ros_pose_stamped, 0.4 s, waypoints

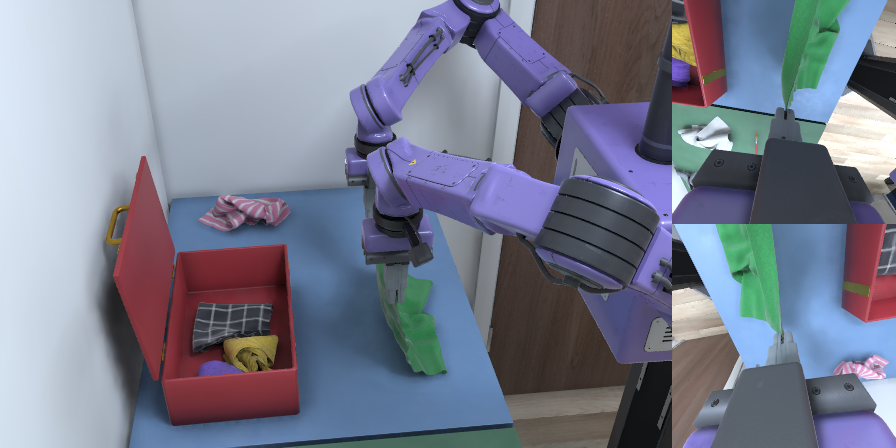R 429 -197 176, 1 0 -100, 100 2 1, 2. L 423 29 186, 0 0 -100, -100 -2 0, 2. Base. Camera 560 856 890, -5 -82 -57, -100 7 -2
right_pose: {position: {x: 0.4294, y: -0.1970, z: 0.1761}, orientation: {x: 0.700, y: 0.714, z: 0.004, w: 0.005}}
right_gripper: {position: 0.0024}
left_pose: {position: {x: 0.4228, y: 0.0290, z: 0.1861}, orientation: {x: 0.716, y: -0.698, z: -0.001, w: 0.001}}
left_gripper: {position: 0.0019}
base: {forward: 0.0000, left: 0.0000, turn_left: 0.000}

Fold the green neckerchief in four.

right_pose: {position: {x: 0.3976, y: -0.1978, z: 0.2258}, orientation: {x: 0.699, y: 0.715, z: 0.009, w: 0.013}}
right_gripper: {position: 0.0017}
left_pose: {position: {x: 0.3904, y: 0.0295, z: 0.2419}, orientation: {x: 0.694, y: -0.720, z: 0.005, w: -0.005}}
left_gripper: {position: 0.0024}
base: {forward: -0.0001, left: 0.0000, turn_left: 0.000}
